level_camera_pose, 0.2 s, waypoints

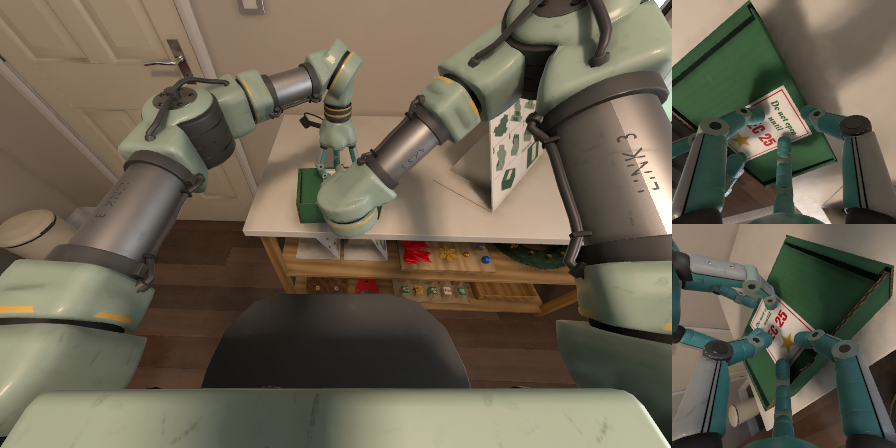R 8 388 413, -5 62 79, 3 79 -62, 31, tips 0 -24 147, 20 10 146, -21 10 146. L 4 391 497, 0 100 2, -5 -2 100, 43, tips 0 30 148, 25 -19 147, -23 -13 147. Base. Head 0 52. Camera 486, 0 79 62, 100 0 0
R502597353495562579503579438031t500500500i500500500m500500500 L501598374500600502495498600043t500500500i500500500m500500500 B500500500 E500500

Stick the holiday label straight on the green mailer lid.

R502589352495562579503579439034i501504501m500504501 L501599375500600501494499600042i500504500
